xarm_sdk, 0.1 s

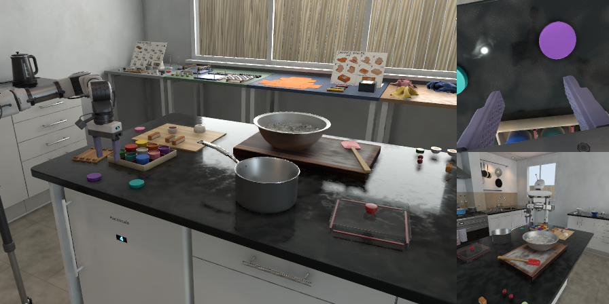R 690 -145 79, 0 0 -100, -85 52 -1, 66. Base. Camera 986 -1398 557, 9 93 -36, 100 -10 0
arm.set_servo_cartesian([690.3, -145.0, 78.5, -179.7, -0.1, -121.3])
arm.set_gripper_position(513)
base.move(0.0, 0.0, 0.0)

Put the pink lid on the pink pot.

arm.set_servo_cartesian([690.7, -145.1, 78.1, -179.7, -0.1, -121.3])
base.move(4.9, -39.4, 6.1)
